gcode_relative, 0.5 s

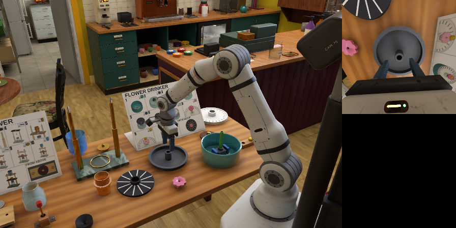R 566 39 85, 0 -1 -100, 95 -31 0, 58. Base. Camera -173 786 818, 61 -63 -48, -73 -69 -1

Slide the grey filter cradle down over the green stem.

G91 G1 X0.5 Y0.6 Z-4.4 A0.2 B-0.1 C0.0 S57.6
